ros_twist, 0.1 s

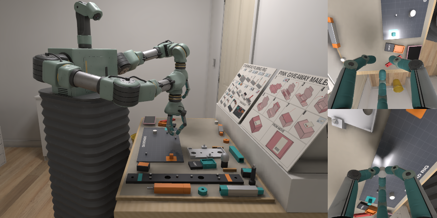R 451 129 76, 0 0 -100, -92 -40 0, 16, tips 0 -16 146, 14 7 146, -14 8 146. L 356 358 202, -1 0 -100, -54 -84 0, 36, tips 0 26 146, 22 -13 146, -23 -13 146. Base. Camera 935 -778 455, -50 83 -25, 86 52 1

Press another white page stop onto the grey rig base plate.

right_twist: {linear: {x: -0.024, y: 0.082, z: -0.038}, angular: {x: 0.03, y: 0.00, z: 0.24}}
right_gripper: {position: 0.001}
right_thumb: {thumb_x: 0.000, thumb_y: 0.000, thumb_z: 0.000}
right_index: {index_x: 0.000, index_y: 0.000, index_z: 0.000}
right_middle: {middle_x: 0.000, middle_y: 0.000, middle_z: 0.000}
left_twist: {linear: {x: -0.001, y: 0.004, z: 0.000}, angular: {x: 0.00, y: 0.00, z: 0.00}}
left_gripper: {position: 0.036}
left_thumb: {thumb_x: 0.000, thumb_y: 0.000, thumb_z: 0.000}
left_index: {index_x: 0.000, index_y: 0.000, index_z: 0.000}
left_middle: {middle_x: 0.000, middle_y: 0.000, middle_z: 0.000}
cmd_vel: {linear: {x: 0.000, y: 0.000}, angular: {z: 0.00}}
